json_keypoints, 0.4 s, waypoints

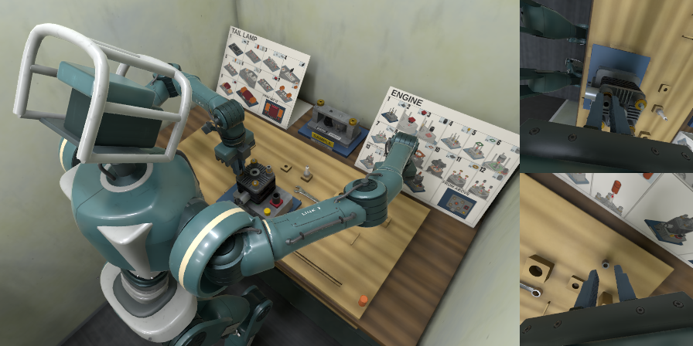R 615 -337 71, 0 0 -100, 70 -72 1, 27. L 314 11 206, 0 0 -100, 100 -1 0, 12. Base. Camera -92 -494 947, 45 46 -77, 66 -75 -7
{"right": {"points": [614.7, -336.2, 190.5, 598.9, -319.6, 70.4, 631.7, -353.5, 70.7]}, "left": {"points": [314.3, 10.9, 325.6, 329.9, 10.6, 205.5, 298.1, 10.9, 205.6]}, "base": [0.0, 0.0, 0.000]}

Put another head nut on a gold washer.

{"right": {"points": [615.0, -336.3, 190.6, 599.1, -319.7, 70.5, 632.0, -353.7, 70.8]}, "left": {"points": [314.9, 10.9, 323.6, 337.6, 16.0, 203.6, 291.9, 5.7, 203.7]}, "base": [0.1, -0.1, 0.000]}
